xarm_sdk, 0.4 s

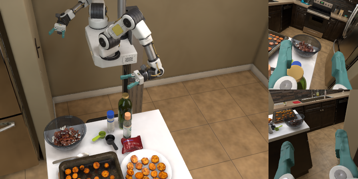R 349 -117 296, 39 92 -7, 91 -37 18, 72. L 42 486 321, 98 19 -7, 19 -98 2, 69. Camera 370 1631 1346, -23 -70 -67, -96 28 3
right.set_servo_cartesian([349.0, -117.3, 296.0, 111.7, -79.1, 135.7])
right.set_gripper_position(850)
left.set_servo_cartesian([41.7, 486.1, 320.5, 163.6, -85.6, 27.5])
left.set_gripper_position(815)

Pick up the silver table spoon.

right.set_servo_cartesian([349.3, -117.2, 296.0, 111.8, -79.2, 135.5])
left.set_servo_cartesian([91.6, 522.1, 324.8, 178.5, -79.7, 11.5])
left.set_gripper_position(732)
